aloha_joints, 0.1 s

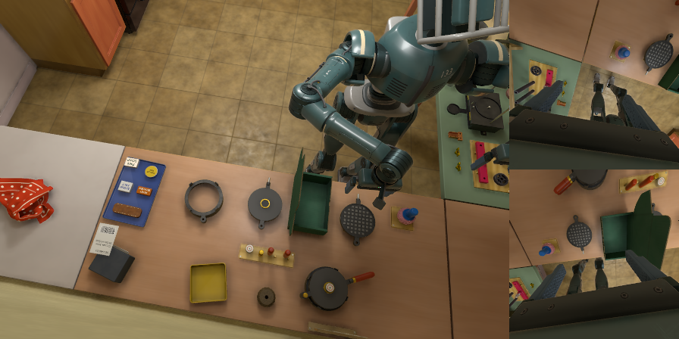R joints 110 35 -94 87 -74 98 -128, 498 -170 392, 0 0 -100, 0 -100 0, 110. L joints 119 59 -98 116 -70 98 -122, 382 243 391, 0 0 -100, 0 -100 0, 110. Torso joints 492. Base. Camera 849 -516 1335, -38 0 -92, -8 100 3
[2.073, 1.023, -1.719, 2.023, -1.213, 1.711, -2.136, 1.00, 1.913, 0.615, -1.648, 1.513, -1.298, 1.708, -2.235, 1.00, 0.492, 0.000, 0.000, 0.000]

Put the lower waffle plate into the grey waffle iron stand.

[2.057, 1.003, -1.722, 2.029, -1.222, 1.690, -2.115, 0.64, 1.893, 0.605, -1.654, 1.506, -1.312, 1.690, -2.237, 0.64, 0.491, 0.000, 0.000, 0.000]
